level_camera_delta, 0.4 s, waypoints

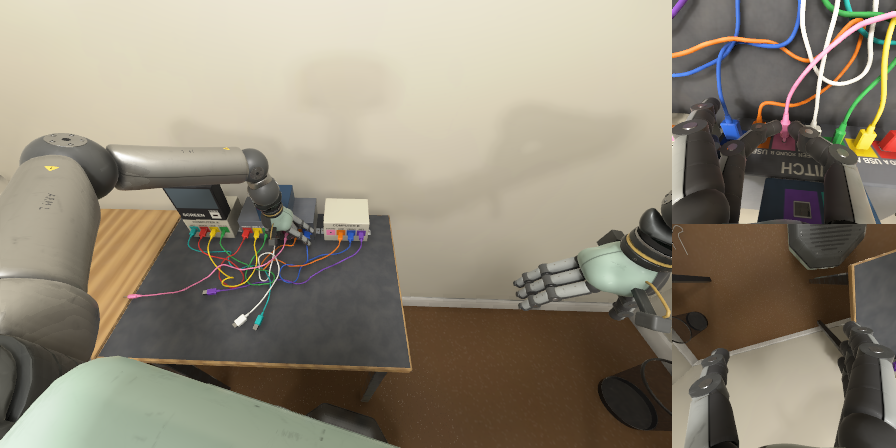R 413 426 195, 0 100 0, -97 0 26, 126, tips 0 -75 145, 23 74 147, 0 74 147, -23 74 147. L -165 644 522, 7 98 16, -100 5 7, 6, tips 0 14 144, 23 -78 145, 0 -10 146, -23 -86 142. Base. Camera 702, 0 75 67, 100 0 0

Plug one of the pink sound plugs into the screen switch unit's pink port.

R500500500i500500500m500500500r500500500 L501502504505498499494t500485493i500500500m500524487r500498499 B500500500
